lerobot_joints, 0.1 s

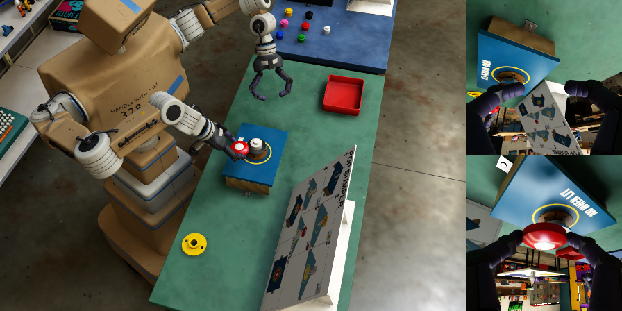R joints 111 9 -83 91 -66 3 25, 451 50 139, 29 52 -81, -88 48 0, 48, tips 0 -32 145, 0 33 146. L joints 130 60 -94 125 -74 13 36, 414 267 151, 43 -30 -85, 58 82 0, 44, tips 0 31 130, 0 -30 131. Torso joints 401. Base. Camera 1039 -577 1215, -43 44 -79, 75 65 -4
{"right_j1.pos": 110.6, "right_j2.pos": 9.3, "right_j3.pos": -82.7, "right_j4.pos": 90.5, "right_j5.pos": -66.1, "right_j6.pos": 2.7, "right_j7.pos": 25.3, "right_grip.pos": 38, "right_thumb_x.pos": 0.0, "right_thumb_y.pos": -32.0, "right_thumb_z.pos": 145.4, "right_index_x.pos": 0.0, "right_index_y.pos": 32.7, "right_index_z.pos": 145.9, "left_j1.pos": 129.7, "left_j2.pos": 60.2, "left_j3.pos": -94.5, "left_j4.pos": 124.9, "left_j5.pos": -74.1, "left_j6.pos": 13.4, "left_j7.pos": 36.4, "left_grip.pos": 35, "left_thumb_x.pos": 0.0, "left_thumb_y.pos": 30.9, "left_thumb_z.pos": 129.8, "left_index_x.pos": 0.0, "left_index_y.pos": -29.9, "left_index_z.pos": 130.7, "t1.pos": 400.9, "forward.pos": 0.0, "left.pos": 0.0, "turn_left.pos": 0.0}

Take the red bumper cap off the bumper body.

{"right_j1.pos": 106.4, "right_j2.pos": 14.6, "right_j3.pos": -83.7, "right_j4.pos": 95.4, "right_j5.pos": -64.2, "right_j6.pos": 2.1, "right_j7.pos": 20.7, "right_grip.pos": 26, "right_thumb_x.pos": 0.0, "right_thumb_y.pos": 1.3, "right_thumb_z.pos": 132.6, "right_index_x.pos": 0.0, "right_index_y.pos": -13.6, "right_index_z.pos": 125.0, "left_j1.pos": 129.7, "left_j2.pos": 60.3, "left_j3.pos": -94.5, "left_j4.pos": 124.9, "left_j5.pos": -74.2, "left_j6.pos": 13.4, "left_j7.pos": 36.2, "left_grip.pos": 35, "left_thumb_x.pos": 0.0, "left_thumb_y.pos": 31.0, "left_thumb_z.pos": 130.4, "left_index_x.pos": 0.0, "left_index_y.pos": -30.1, "left_index_z.pos": 131.0, "t1.pos": 400.8, "forward.pos": 0.1, "left.pos": 0.3, "turn_left.pos": 0.0}
